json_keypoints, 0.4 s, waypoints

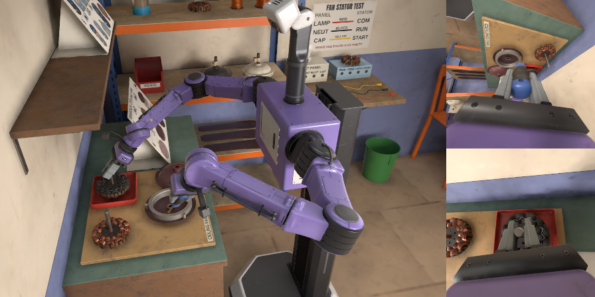R 713 -164 114, 66 9 -75, 13 -99 0, 19. L 467 237 287, 25 -53 -81, 97 14 20, 33. Base. Camera 510 1072 988, -17 -82 -55, -98 21 -1
{"right": {"points": [633.9, -174.6, 203.1, 710.6, -144.6, 113.6, 715.7, -183.6, 113.6]}, "left": {"points": [436.9, 300.3, 384.1, 492.7, 240.8, 292.1, 441.0, 233.2, 281.2]}, "base": [0.0, 0.0, 0.000]}

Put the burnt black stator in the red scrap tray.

{"right": {"points": [631.1, -173.7, 187.2, 709.4, -153.3, 98.1, 712.1, -173.1, 98.1]}, "left": {"points": [434.5, 300.7, 385.3, 474.3, 238.7, 290.0, 455.0, 235.9, 285.9]}}
